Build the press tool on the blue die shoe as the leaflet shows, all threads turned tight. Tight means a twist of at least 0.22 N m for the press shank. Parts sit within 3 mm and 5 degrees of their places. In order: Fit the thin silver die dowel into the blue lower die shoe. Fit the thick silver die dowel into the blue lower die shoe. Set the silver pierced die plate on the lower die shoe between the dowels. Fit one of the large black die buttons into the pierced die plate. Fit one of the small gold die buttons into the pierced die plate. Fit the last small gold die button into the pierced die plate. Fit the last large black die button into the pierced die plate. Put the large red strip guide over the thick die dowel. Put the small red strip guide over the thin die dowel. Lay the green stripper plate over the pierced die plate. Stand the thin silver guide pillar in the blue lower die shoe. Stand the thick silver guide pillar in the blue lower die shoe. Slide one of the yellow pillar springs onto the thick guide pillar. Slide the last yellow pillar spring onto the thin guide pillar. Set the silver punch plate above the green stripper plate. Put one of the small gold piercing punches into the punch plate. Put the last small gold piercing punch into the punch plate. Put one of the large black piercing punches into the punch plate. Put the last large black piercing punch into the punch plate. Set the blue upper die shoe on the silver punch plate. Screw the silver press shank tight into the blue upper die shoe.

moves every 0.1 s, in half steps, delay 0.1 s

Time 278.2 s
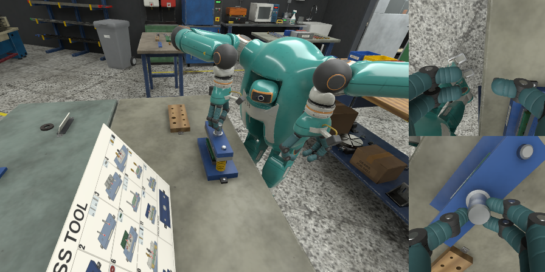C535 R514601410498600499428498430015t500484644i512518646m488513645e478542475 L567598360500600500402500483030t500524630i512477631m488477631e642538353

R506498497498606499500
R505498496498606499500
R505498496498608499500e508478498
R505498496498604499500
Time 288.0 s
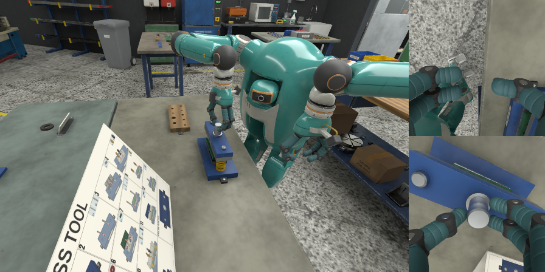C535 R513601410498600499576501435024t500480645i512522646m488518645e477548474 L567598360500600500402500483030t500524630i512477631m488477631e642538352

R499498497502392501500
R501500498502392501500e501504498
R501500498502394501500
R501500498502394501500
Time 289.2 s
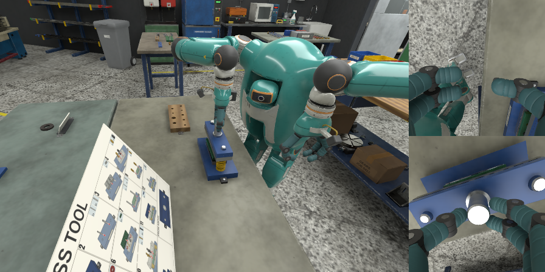C535 R514601409498600499490501599023t500480644i512522646m488517645e477553473 L567598360500600500402500483030t500524630i512477631m488477631e642538352

R502500501502462501500t500502501i500495500
R500500500500484500500t500502501m500498501
Rt500501501i500501500m500497501
Rt500503499i500496499m500499500
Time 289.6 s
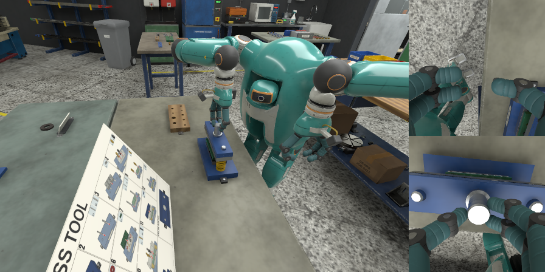C535 R514601409498600499466500594020t500481645i512520647m488517646e477554472 L567598360500600500402500483030t500524630i512477631m488477631e642538353

Rt500512495i500489496m500492497
Rt500516493i500486495m500489495
hold
Rt500515494i500486495
Ri500486496
Rm500491497
R500500500500504500500
R500500500500524500500e502492501
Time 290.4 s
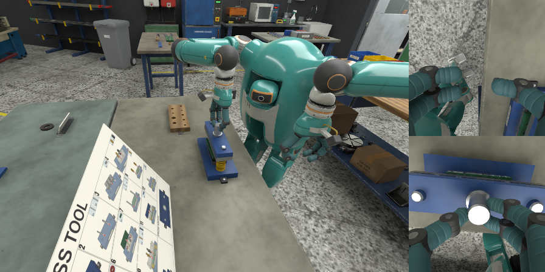C535 R514601409498600499467500595016t500483645i512518647m488514645e477554472 L567598360500600500402500483030t500524630i512477631m488477631e642538353

R498500499500550500500
R498500499498578499500
R497500501498598499500
R497500501498604499500e498490503
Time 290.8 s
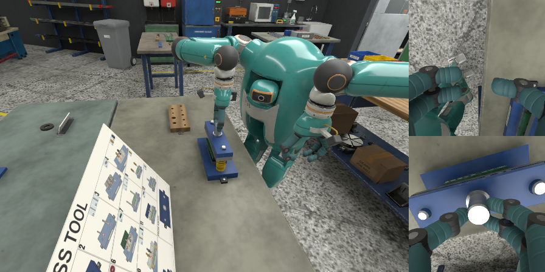C535 R514601409498600499520501598016t500483645i512518647m488514645e477553473 L567598360500600500402500483030t500524630i512477631m488477631e642538353

R496500502498606499500t500516493i500486495m500491497
R498500503498608499500t500519492i500484494m500489496
R497500505498610499500t500521490i500483493m500487495
R497500505498608499500t500522490i500482493e498490503
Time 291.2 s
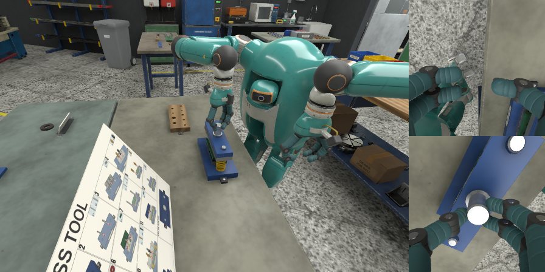C535 R514601408499600499585502553016t500483645i512518646m488513645e477551473 L567598360500600500402500483030t500524630i512477631m488477631e642538353

R499500506500606500500
R500500507500608500500
R502500508498608499500
R502500508498606499500e499486506
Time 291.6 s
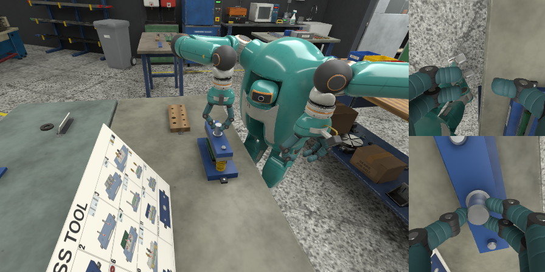C535 R513601409499600499597501476015t500483645i512518646m488513646e477550474 L567598360500600500402500483030t500524630i512477631m488477631e642538352

R502500508500608500500
R504500509500608500500
R505500507498608499500
R505500507498606499500
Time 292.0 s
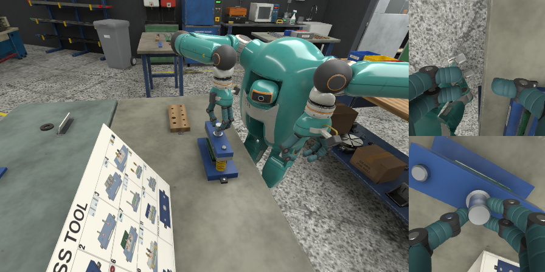C535 R513601409498600499550500413015t500484645i512518646m488514646e477547474 L567598360500600500402500483030t500524630i512477631m488477631e642538353

R506500506498608499500e502484501
R505500503498606499500e504482500
R506500501498608499500
R506500501498608499500m500484493
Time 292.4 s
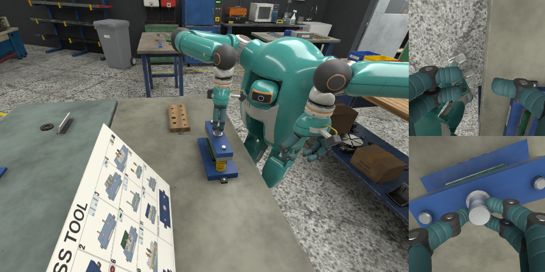C535 R514601410498600499472498404016t500484645i512517646m488516646e477544475 L567598360500600500402500483030t500524630i512477631m488477631e642538353

R500500500500482500500 L500500500
hold
hold
hold
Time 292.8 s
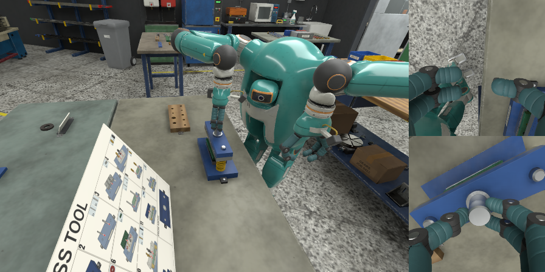C535 R513601410498600499480498402016t500484645i512518646m488515646e477545475 L567598360500600500402500483030t500524630i512477631m488477631e642538353

hold
Rt500524487i500479491m500480491
Rt500532481i500473487m500474487
R502500501500500500500t500533479i500472486m500473486
R502498501500502500500i500471486
R500498500500508500500m500472486
R501498498500514500500t500532480
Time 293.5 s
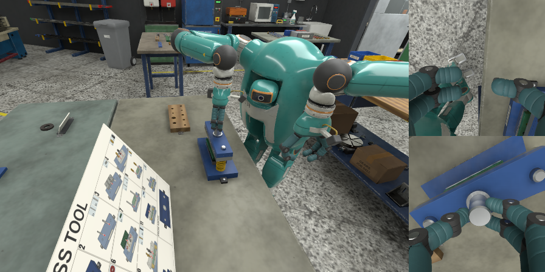C535 R514602410498600499477498403015t500485644i512517646m488515646e477545475 L567598360500600500402500483030t500524630i512477631m488477631e642538353

R503498499500518500500t500528484i500475489m500476489
R502498501500522500500t500526486i500477490m500477490e503490499
R502498501500522500500t500529483i500474488m500475488
R501498498500520500500t500532480i500471486m500472486
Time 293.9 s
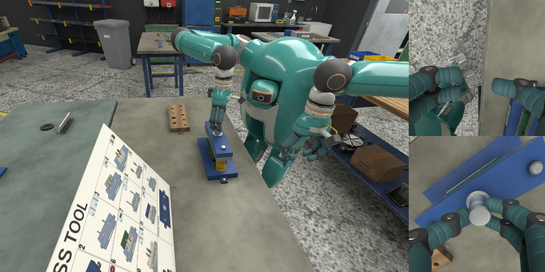C535 R514602410498600499463498407015t500485644i512517646m488516646e477544475 L567598360500600500402500483030t500524630i512477631m488477631e642538353

R501498498500516500500m500472485
R500498500500512500500i500472486
R500498500500508500500
R500498500500508500500
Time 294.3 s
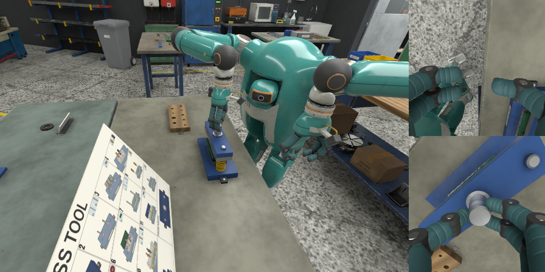C535 R514602410498600499455498411015t500485644i512517646m488515646e477544475 L567598360500600500402500483030t500524630i512477631m488477631e642538353

R501498498500510500500
R501498498500508500500
R500498500500508500500
R500498500500510500500
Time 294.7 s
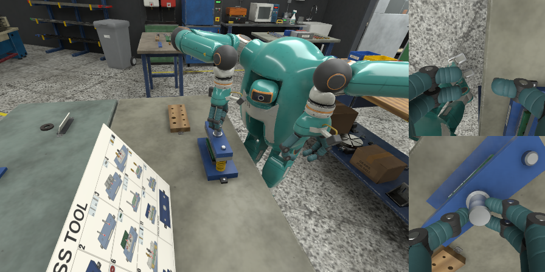C535 R514602410498600499451498413015t500485644i512517646m488515646e477544475 L567598360500600500402500483030t500524630i512477631m488477631e642538353

R500500500500498500500
hold
hold
hold
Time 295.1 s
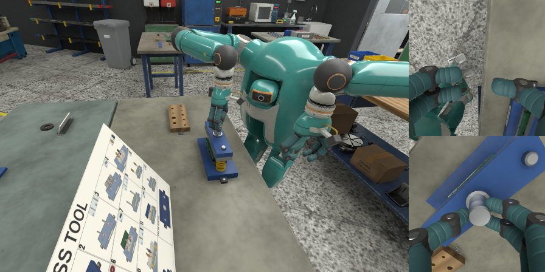C535 R514602410498600498452498412015t500485644i512517646m488515646e477544475 L567598360500600500402500483030t500524630i512477631m488477631e642538353

hold
Rt500522489i500481492m500481492
R500498500t500505498i500495499m500495499
Rt500499500i500501500m500501500
Rt500498500i500502500m500502500
Rt500497500i500503500m500503500
R500496500t500501500i500499500m500499500
R499478502t500495500i500505500m500506500
R495458509t500485501i500514500m500515500
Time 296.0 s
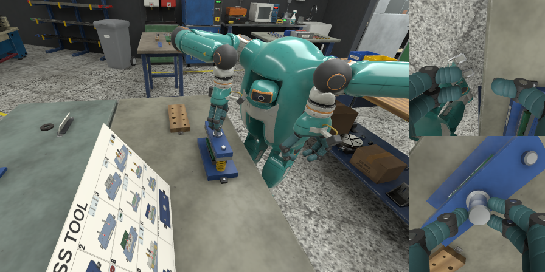C535 R514601410498600499452498413021t500481645i512520647m488519647e477543475 L567598360500600500402500483030t500524630i512477631m488477631e642538353

R484456523t500476501i500523500m500524500
R473468542t500475501i500524500m500525500
R459486564t500483500
R450502579501500498500i500508499
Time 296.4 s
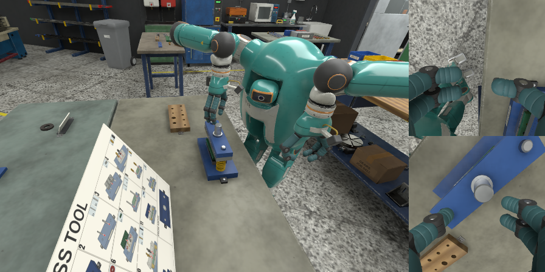C535 R509592417498600498452497413069t500457646i512543647m488542647e473540485 L567598360500600500402500483030t500524630i512477631m488477631e642538353

R445508588e464504595
R440508592503500499500m500501500e469502602
R440510592t500499500e477504604
R443512592e485508607
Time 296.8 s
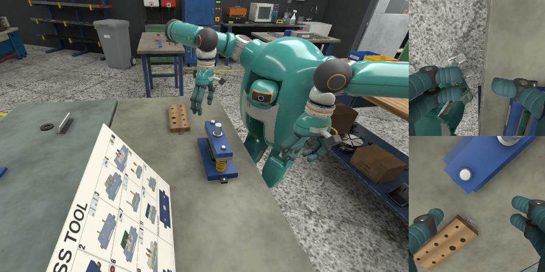C535 R497594436499600499451498413079t500452646i512548646m488548647e465541507 L567598360500600500402500483030t500524630i512477631m488477631e642538352

R442508593501500498500e493504612
R442508593
R444510590503500499500
R445506584503500499500
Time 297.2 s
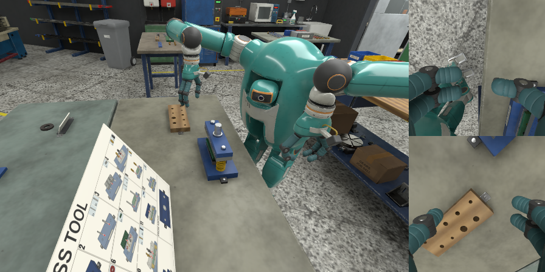C535 R484596456500600499452499413080t500451646i512548646m488548647e465542531 L567598360500600500402500483030t500524630i512477631m488477631e642538352

R458506566
R471506546
R485502522
hold
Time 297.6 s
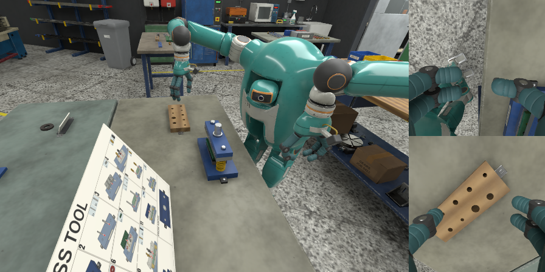C535 R475598469500600500452500413080t500451646i512548646m488548647e468543543 L567598360500600500402500483030t500524630i512477631m488477631e642538353

hold
hold
hold
hold
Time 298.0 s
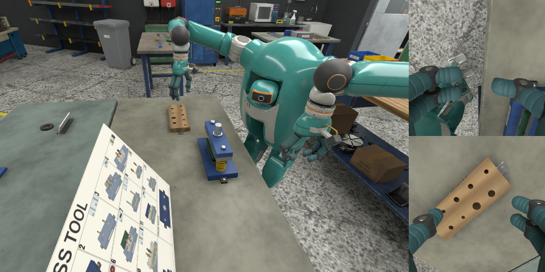C535 R475597469500600500452500412080t500451646i512548646m488548647e468542543 L567598360500600500402500483030t500524630i512477631m488477631e642538352

hold
hold
hold
hold
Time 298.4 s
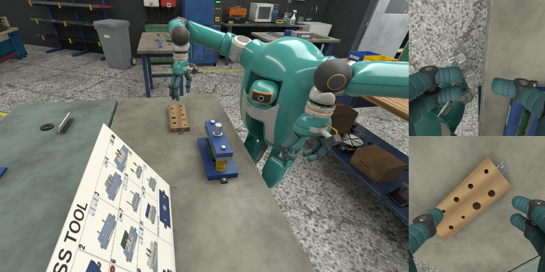C535 R475597469500600500452500413080t500451646i512548646m488548647e468542543 L567598360500600500402500483030t500524630i512477631m488477631e642538352

hold
hold
hold
hold
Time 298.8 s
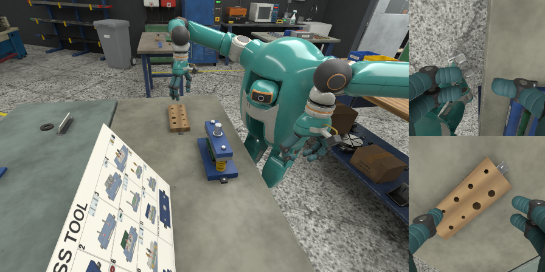C535 R475597469500600500452500413080t500451646i512548646m488548647e468542543 L567598360500600500402500483030t500524630i512477631m488477631e642538352

done
